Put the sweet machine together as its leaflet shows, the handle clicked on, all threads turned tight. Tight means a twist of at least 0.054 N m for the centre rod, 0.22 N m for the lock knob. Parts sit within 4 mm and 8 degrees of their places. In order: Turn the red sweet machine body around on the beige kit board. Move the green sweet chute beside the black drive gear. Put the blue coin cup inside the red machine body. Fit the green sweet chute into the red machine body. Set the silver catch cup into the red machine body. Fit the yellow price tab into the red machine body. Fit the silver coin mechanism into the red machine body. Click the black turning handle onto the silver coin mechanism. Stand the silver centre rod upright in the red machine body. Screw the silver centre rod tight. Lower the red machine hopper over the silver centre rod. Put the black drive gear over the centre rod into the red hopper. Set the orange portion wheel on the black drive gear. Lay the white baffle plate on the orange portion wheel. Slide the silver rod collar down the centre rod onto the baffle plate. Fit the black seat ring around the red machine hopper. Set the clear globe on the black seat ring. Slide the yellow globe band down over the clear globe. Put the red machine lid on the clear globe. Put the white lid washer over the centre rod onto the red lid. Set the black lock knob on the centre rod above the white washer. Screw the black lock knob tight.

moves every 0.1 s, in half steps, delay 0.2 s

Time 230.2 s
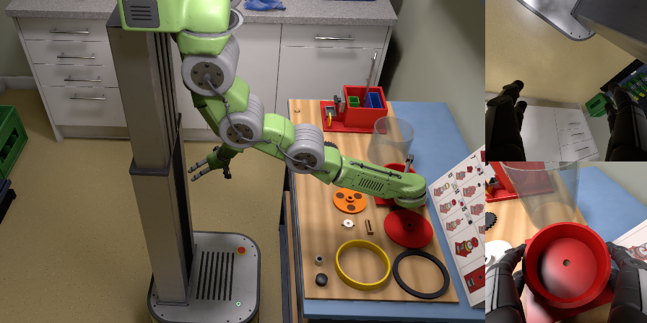C544 R624756497521564574596500473113t518436646i518565645m482565646r482436646e540686457 L468829576457587525419475448126t518574647i518426647m482426647r482574647e466703562

Rt500513504i500476504m500475504r500524504
Rt500517503i500474503m500473503r500528503
Ri500476503
hold
Ri500475503
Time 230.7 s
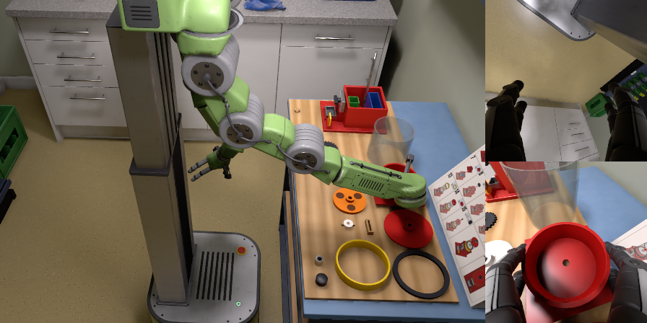C544 R624756497521564574596500473112t518435648i518563647m482564647r482436647e540686457 L468829576457587525419475448126t518574647i518426647m482426647r482574647e466703562

hold
R498498500
R498490500
R500480502
R500458502
R498438500
R498416500
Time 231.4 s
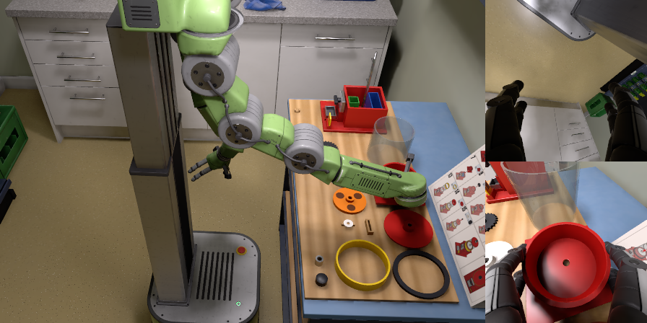C544 R624752498521565574596500473112t518435648i518563647m482564647r482436647e539686457 L468829576457587525419475448126t518574647i518426647m482426647r482574647e466703562

R498402500
R498392502
R498390502
R498388502500500502500
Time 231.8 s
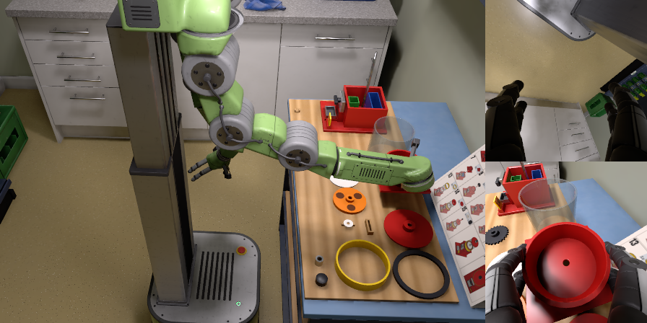C544 R624736497521565573596500473112t518435648i518563647m482564647r482436647e534682458 L468829576457587525419475448126t518574647i518426647m482426647r482574647e466703562

R500386502
R498386502
R498386504502500500500
R497386508
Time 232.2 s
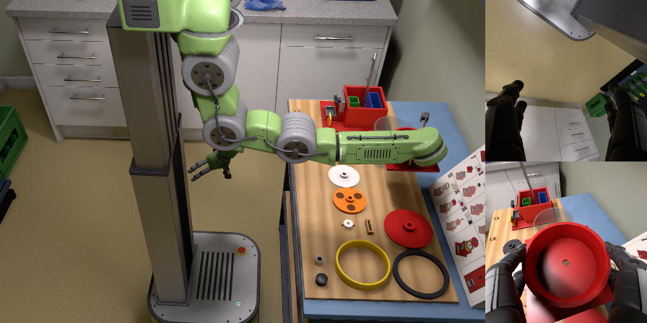C544 R624710498521565573596500472112t518435648i518563647m482564647r482436647e534675458 L468829576457587525419475448126t518574647i518426647m482426647r482574647e466703562

R495388513500500500500
R492392525
R488398539500500500500
R483410556
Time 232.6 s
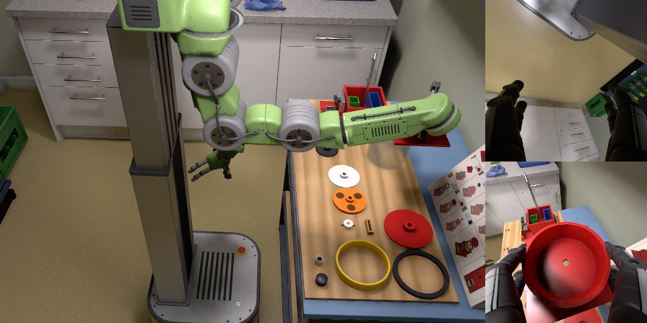C544 R623687501521565573596500472112t518435648i518563647m482564647r482436647e535665459 L468829576457587525419475448126t518574647i518426647m482426647r482574647e466703562

R479422572e499478530
R476446589e493490537
R473466599500502500500e490498541
R471486603e486506543
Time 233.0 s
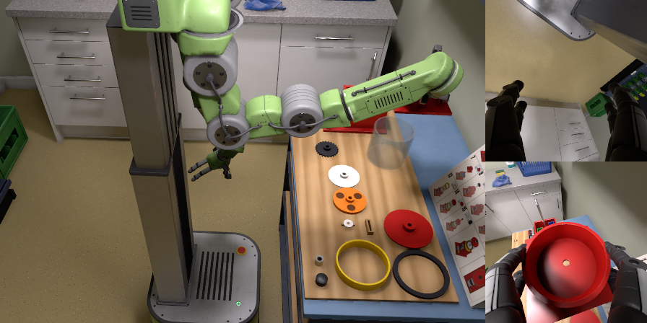C544 R620671516522565573596500471112t518435648i518563647m482564647r482436647e535660465 L468829576457587525418475448126t518574647i518426647m482426647r482574647e466703562

R471496603e486510542
R471510603502500500500e488516541 Le500500500
R471520597
R477528572
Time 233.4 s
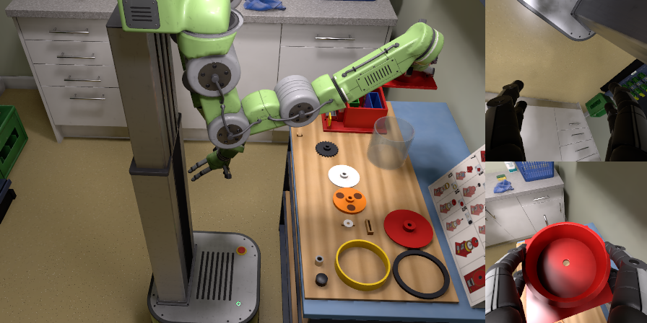C544 R615670535522565572596500470112t518435648i518563647m482564647r482437647e532662474 L468829576457587525418475448126t518574647i518426647m482426647r482574647e466704562

R484534544
R492522519
hold
hold
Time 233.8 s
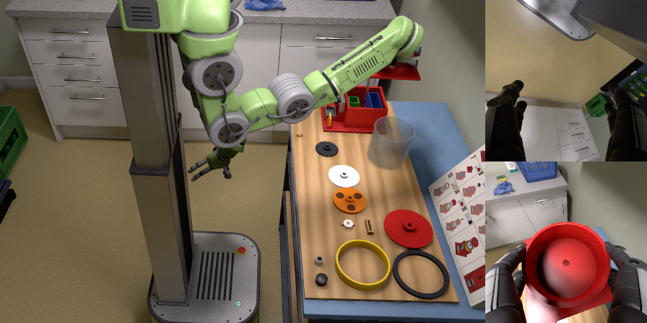C544 R611677549522565573596501470112t518435648i518563647m482564647r482436647e530665479 L468829576457587525418475448126t518574647i518426647m482426647r482574647e466704562

hold
R498498496
hold
B500503500
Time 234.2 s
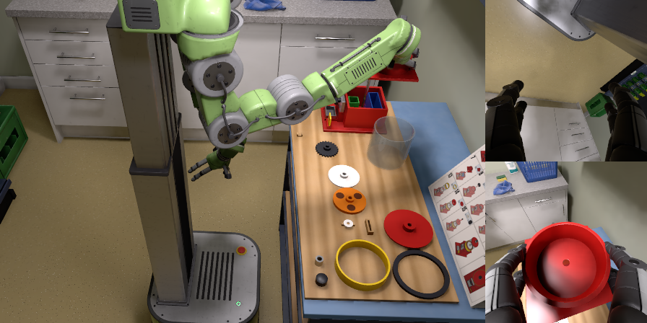C544 R611677549522565573596501470112t518435648i518563647m482564647r482436647e530666479 L468829576457587525419475448126t518574647i518426647m482426647r482574647e466704562

B500512500
B500526500
B500538501
B500547501
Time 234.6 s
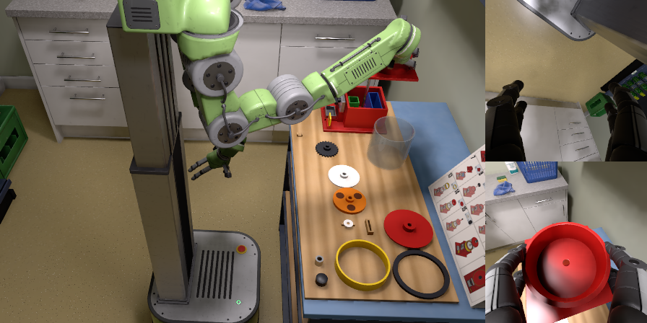C544 R611677554522564573595501470112t518435648i518563647m482563647r482437647e530666484 L468829582457586526418475448126t518574647i518426647m482426647r482574647e466704567

B499551501
B499552501
B500547501
B500539501
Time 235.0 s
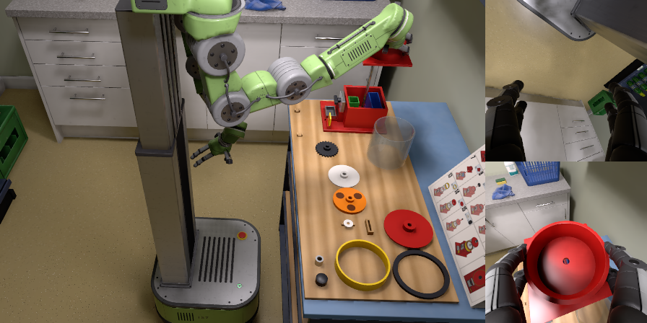C544 R612678580522565573596501471112t518435648i518564647m482563647r482437647e531666505 L468830605457587525419475447126t518574647i518426647m482426647r482574647e466704588

B500526501
B500513500
hold
hold
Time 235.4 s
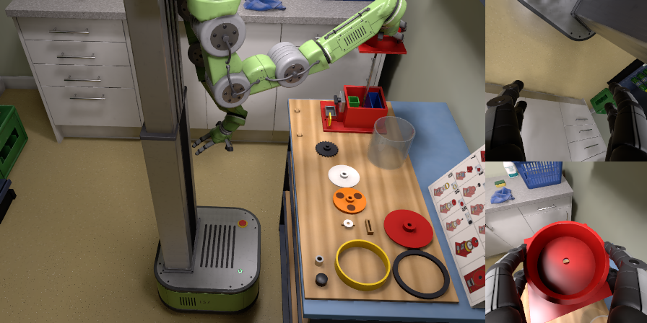C544 R612678589522565573596501471112t518435648i518564647m482563647r482437647e531666517 L468830615457587525419475447126t518574647i518426647m482426647r482574647e466703600

hold
hold
hold
hold
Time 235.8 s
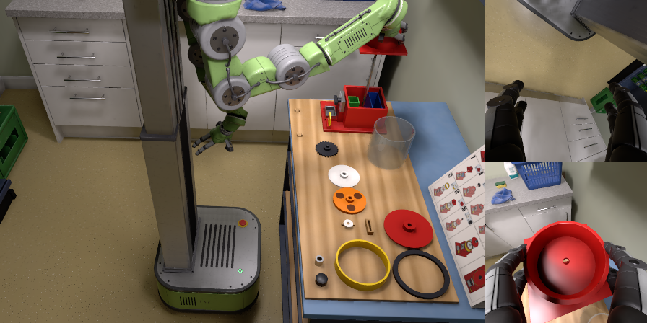C544 R612677587522565573596501471112t518435648i518564647m482563647r482437647e531666517 L468829613457587525419475447126t518574647i518426647m482426647r482574647e466704600

hold
hold
hold
hold
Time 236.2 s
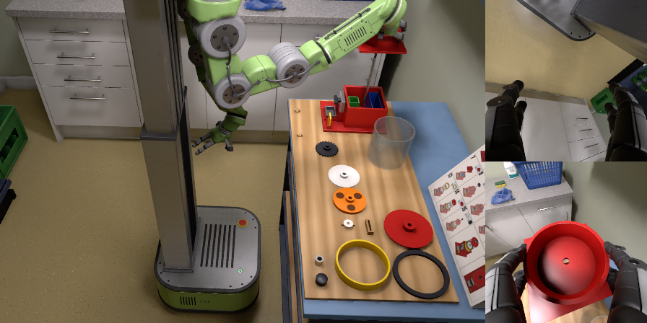C544 R612677589522565573596501471112t518435648i518564647m482563647r482437647e531666517 L468829614457587525419475447126t518574647i518426647m482426647r482574647e466704600

R497502492
R497506490
R495510490
R495508494
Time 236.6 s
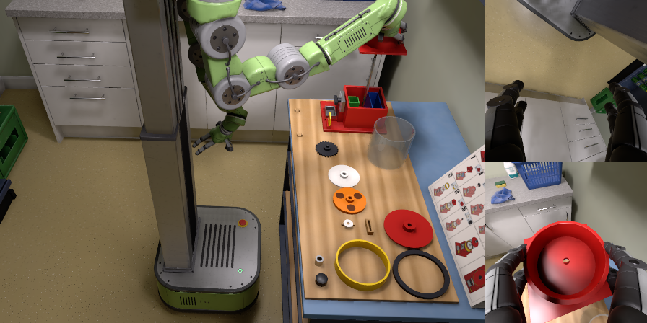C544 R612678587522565573596501471112t518435648i518564647m482563647r482437647e531666516 L468829614457587525419475447126t518574647i518426647m482426647r482574647e466704600

R496508498
R498504498
R498504498
R498502498
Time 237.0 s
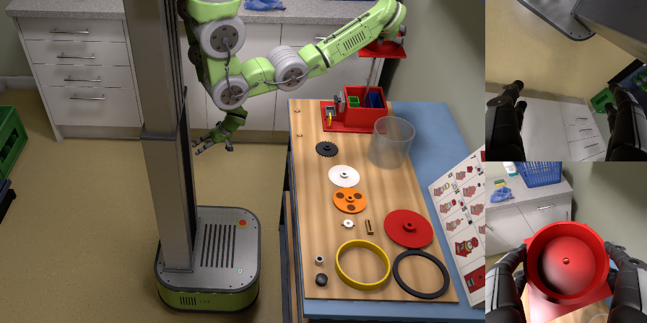C544 R612681587522565573596501471112t518435648i518564647m482563647r482437647e530667516 L468829614457587525419475447126t518574647i518426647m482426647r482574647e466704600

hold
R496498498
hold
R498498498
R498498498t501514502m499474502r499527502
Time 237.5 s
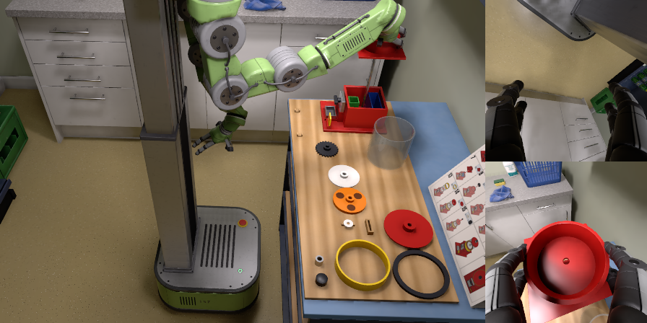C544 R612681587522565573596501471112t518435648i518564647m482563647r482437647e530668516 L468829614457587525419475447126t518574647i518426647m482426647r482574647e466704600

hold
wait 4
R496496496
hold
hold
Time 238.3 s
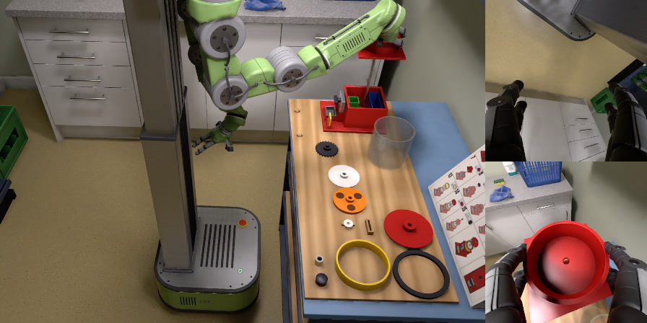C544 R612682586522565573596501471112t519435648i518563647m482562647r482437647e530668516 L468829614457587525419475447126t518574647i518426647m482426647r482574647e466704600

R496496498
hold
R496498498
R496510498496504500500
R496520498492508501500
R496524500
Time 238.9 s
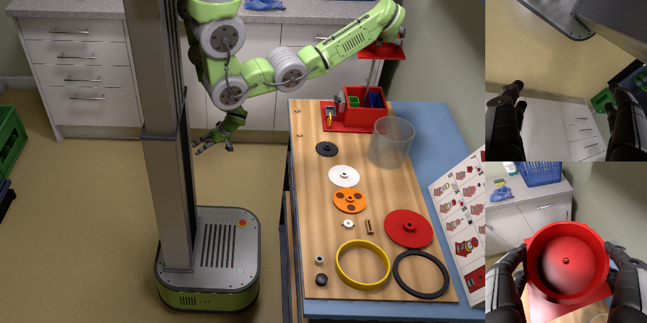C544 R611683586523566571595500469112t519435648i518563647m482562647r482437647e530668516 L468829614457587525419475447126t518574647i518426647m482426647r482574647e466704600

R498520498
R498510498
R498500498
hold
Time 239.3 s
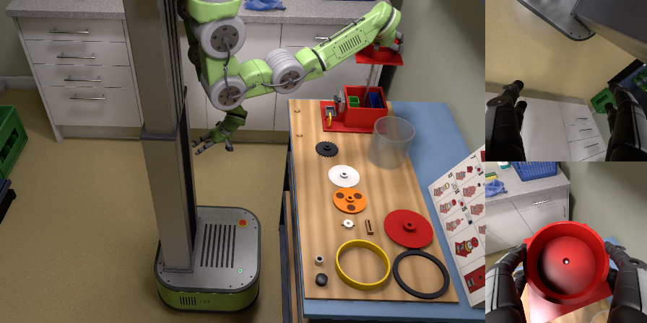C544 R612687586524568570595500467112t519435648i518563647m482562647r482437647e528670516 L468829614457587525419475447126t518574647i518426647m482426647r482574647e466704600

hold
hold
R496522498
R498546498
R498564496
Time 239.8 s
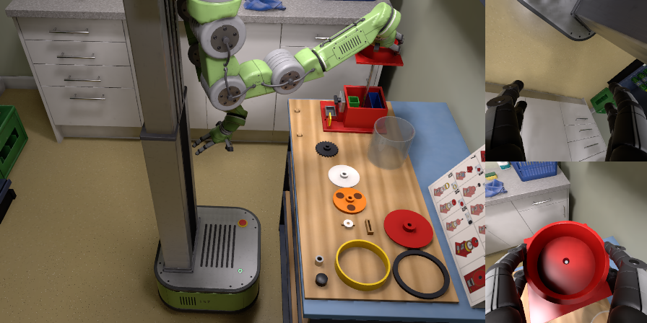C544 R611691587524568570595500468112t519435648i518563647m482562647r482437647e528671516 L468829614457587525419475447126t518574647i518426647m482426647r482574647e466704600

R498564496500500498500
R496570498
R496568500
R498566498
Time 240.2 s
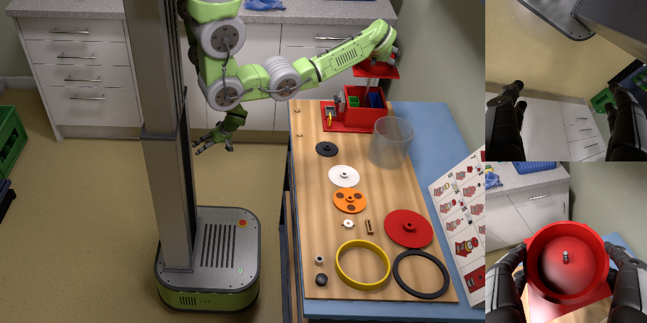C544 R612703586524568570595500468112t519435648i518563647m482562647r482437647e526677515 L469829614457587525419475447126t518574647i518426647m482426647r482574647e466704600

R498566498
R496568498
R496568498
R496562498
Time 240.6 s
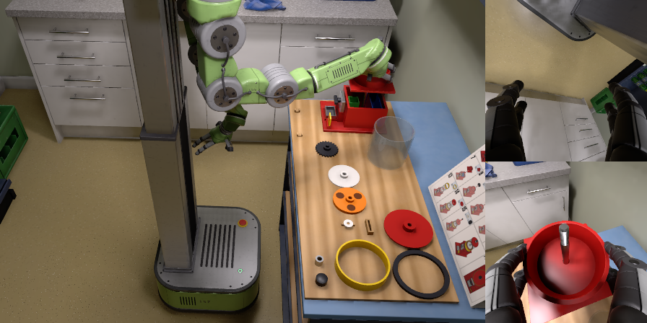C544 R612718587524568570595500468112t519435648i518564647m482562647r482437647e525682515 L468829614457587525419475447126t518574647i518426647m482426647r482574647e466704600

R498554498
R498540498
R498524498
R498508498
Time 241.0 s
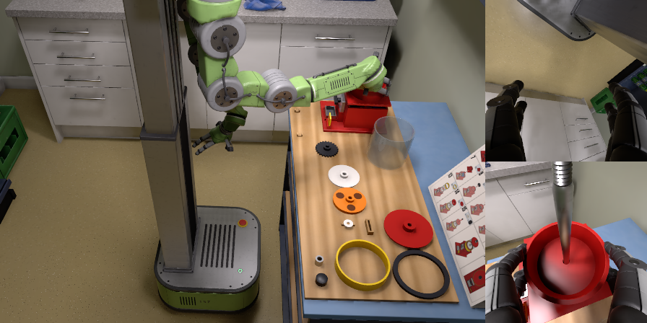C544 R612731587524568570595499468112t519435648i518563647m482562647r482437647e525685515 L468829614457587525419475447126t518574647i518426647m482426647r482574647e466704600

hold
hold
hold
hold
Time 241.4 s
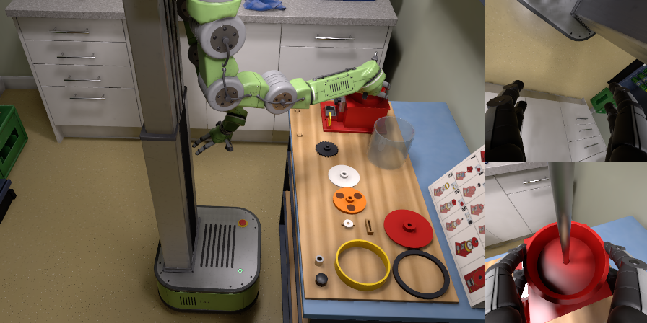C544 R612732586524568570595499468112t519435648i518563647m482562647r482437647e525686515 L469829614457587525419475447126t518574647i518426647m482426647r482574647e466704600

R496498498t500510502i500482502m500480502r500521502
Rt500503501i500494501m500493501r500507501
Rt500499500i500501500m500501500r500499500
Rt500499500i500501500m500501500r500499500
Rt500498500i500502500m500502500r500498500
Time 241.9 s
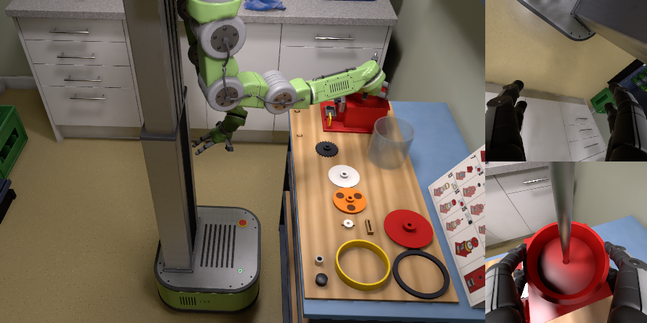C544 R611732586524568570595499468116t518433647i518566647m482564647r482435647e524686515 L468829614457587525419475447126t518574647i518426647m482426647r482574647e466704600

Rt500498500i500502500m500502500r500498500
Rt500495500i500505501m500506501r500494501
Rt500493499i500508499m500509499r500492499
Rr500493499
Rm500504499
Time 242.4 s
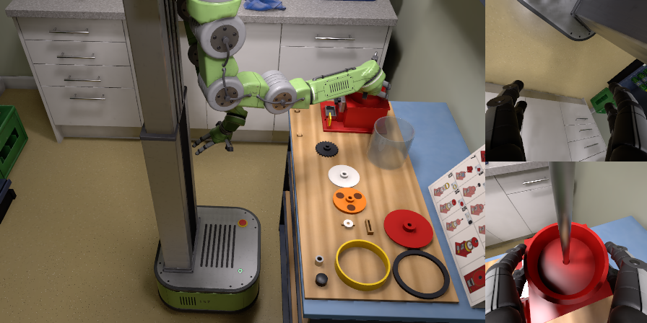C544 R612732586524568570595499468124t518429647i518570647m482569647r482430647e524686515 L468829614457587525419475447126t518574647i518426647m482426647r482574647e466704600

hold
hold
Ri500501500
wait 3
R498494500
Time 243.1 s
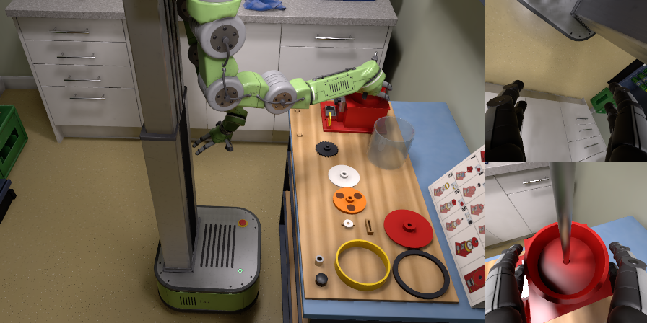C544 R611732586524568570595499468126t518425646i518575646m482575646r482425646e524686515 L468829614457587525419475447126t518574647i518426647m482426647r482574647e466704600

R498476500
R498458498
R491448491498500500500
R484448483494498499500t500504500i500496500m500498500r500503500
R469460471475494494500t500510500i500490500m500493500r500508500
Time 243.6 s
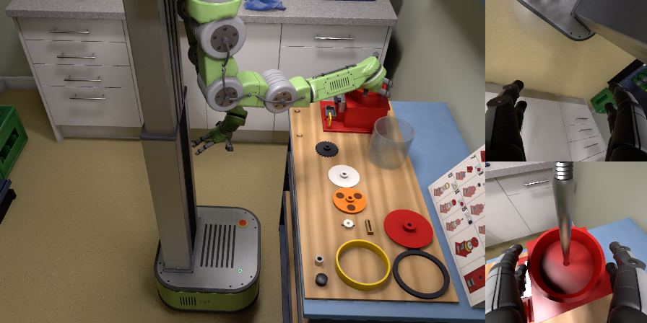C544 R611726586524568570595499467126t518425646i518575646m482575646r482425646e524684514 L468829614457587525419475447126t518574647i518426647m482426647r482574647e466704600

R456476458457492490500t500513500i500488500m500487500r500513500
R448490452447490491500t500511500i500488500m500487500r500512500
R447502450443488493500t500508500i500488500m500488500r500512500
R449512450443486495500t500506500i500488500m500487500r500512500
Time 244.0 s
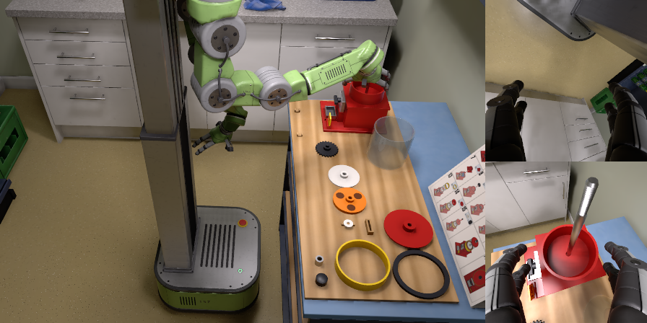C544 R605720579526579555595488473112t518436647i518564647m482565646r482436647e518681514 L468829614457587525419475447126t518574647i518426647m482426647r482574647e466704600

R452522452444484497500t500504500i500488500m500487500r500512500
R454530454444484499500t500505500i500488500m500487500r500512500
R454534454444484503500t500507500i500488500m500487500r500512500
R454538456444484505500t500508500i500488500m500488500r500512500
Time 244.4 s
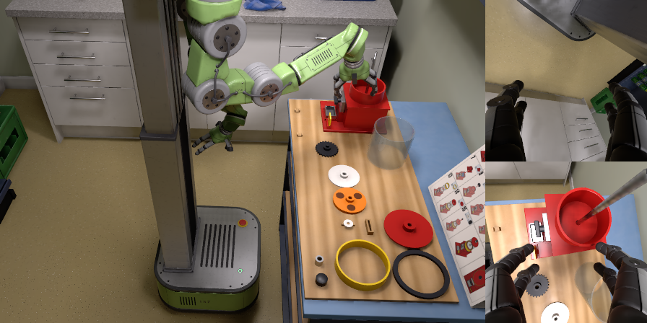C544 R594723568526594523597476490091t518444647i518550647m482550646r482450647e513680516 L468829614457587525419475447126t518574647i518426647m482426647r482574647e466704600

R456540458444482507500t500509500i500488500m500488500r500512500
R458544460445482509500t500509500i500488500m500488500r500512500
R458544460447484513500t500510500i500488500m500489500r500512500e500508524
R458544460447486515500t500509500i500495500m500495500r500505500e504510526
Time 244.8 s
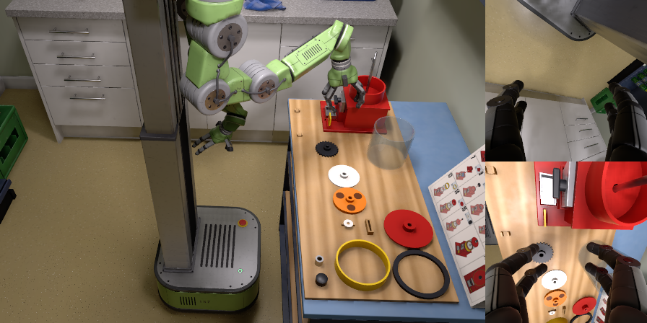C544 R585731558522597487597479511067t518453647i518536647m482536646r482463647e511680520 L468829614457587525419475447126t518574647i518426647m482426647r482574647e466704600

R460544461449486515500t500512500i500495500m500496500r500505500
R467544465463490511500t500512500
R475540468479494508500t500504499i500492498m500492498r500508498
R486528477490498505500t500514496i500476492m500476492r500524492
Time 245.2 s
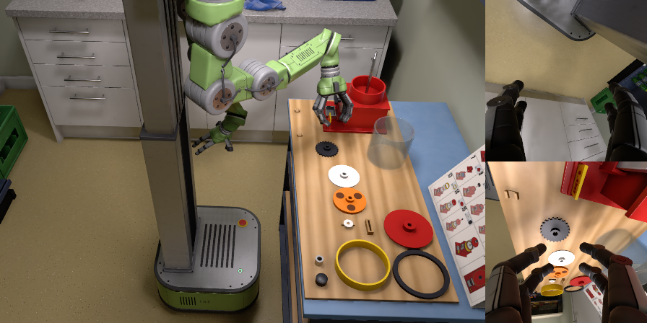C544 R576742548516587453596497527043t518468647i518528647m482528646r482472647e511682524 L468829614457587525419475447126t518574647i518426647m482426647r482574647e466704600

R493518489t500501500i500499500m500499500r500501500
R500510496t500512497i500490497m500490497r500510497
R500508496t500497502i500513504m500513504r500487504
hold
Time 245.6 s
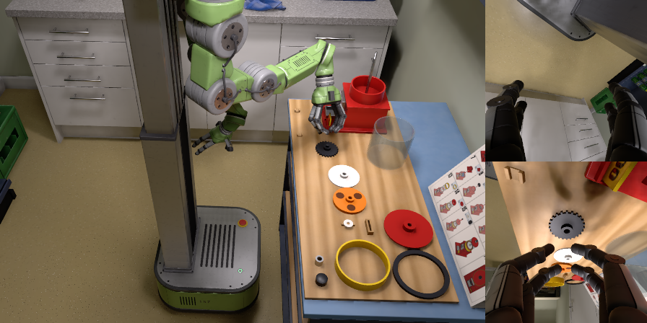C544 R575746545515585449596500528025t518476645i518517644m482517644r482483644e511684524 L468829614457587525419475447126t518574647i518426647m482426647r482574647e466704600

R500504498
R500504498
hold
hold
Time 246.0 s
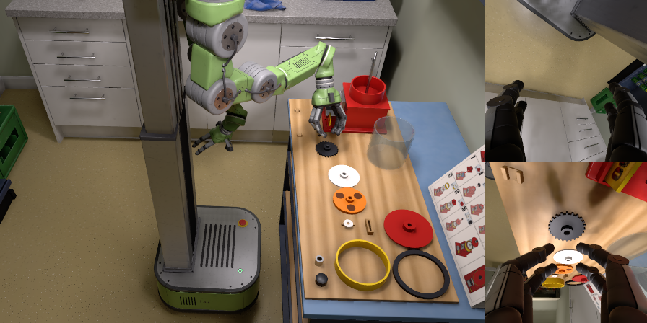C544 R575747545515585449596500528035t518474646i518525646m482525646r482475646e511684524 L468829614457587525419475447126t518574647i518426647m482426647r482574647e466704600

R500500498
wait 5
R500500498
hold
hold
R498500500
hold
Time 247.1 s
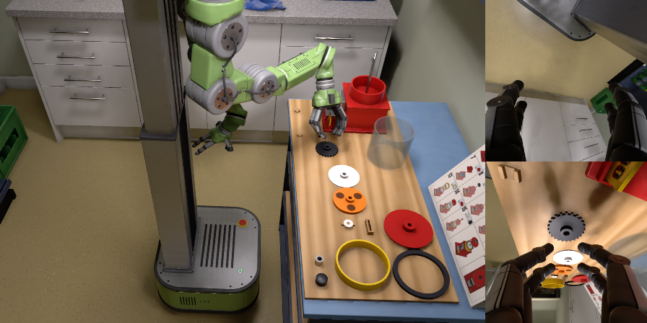C544 R575748544515585449596500528036t518474647i518526647m482526646r482474647e511684523 L468829614457587525419475447126t518574647i518426647m482426647r482574647e466704600

R500502498
R503516494
R505534490
R505542486
R503540486
R501534488
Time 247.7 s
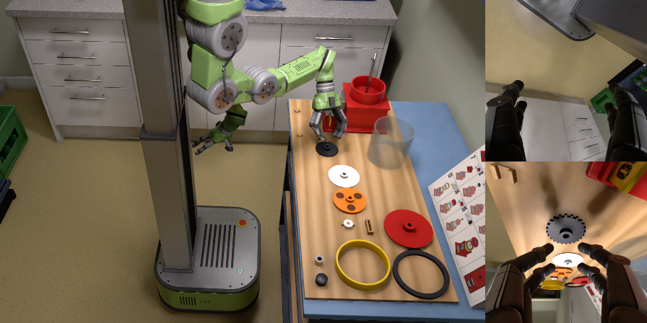C544 R576753543514585449596500528036t518474647i518526647m482526646r482474647e511686523 L468829614457587525419475447126t518574647i518426647m482426647r482574647e466704600

R501526490
hold
R500502498
hold
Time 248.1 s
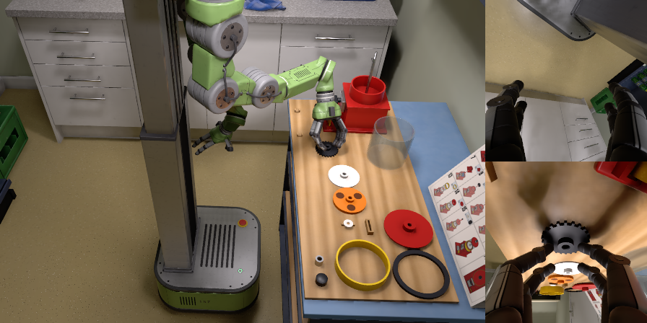C544 R577759541515585449596500528036t518474647i518525646m482526646r482474647e512688523 L468829614457587525419475447126t518574647i518426647m482426647r482574647e466704600

Rt500503500i500498500m500498500r500503500
Rt500505500i500496500m500495500r500505500
hold
Rt500505500i500496500m500496500r500505500
Rt500505500i500496500m500496500r500505500
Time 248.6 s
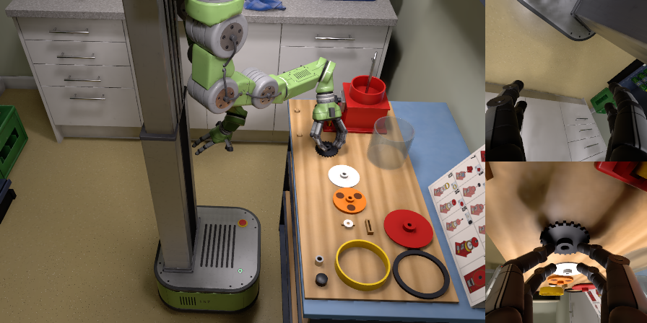C544 R577759541515585449596500528030t518478647i518523646m482523646r482477647e512688523 L468829614457587525419475447126t518574647i518426647m482426647r482574647e466704600

Rt500505500i500496500m500496500r500505500
Rt500505500i500496500m500496500r500505500
Rt500500499i500501500m500496500r500505500
Rt500500499i500501500m500496500r500505500
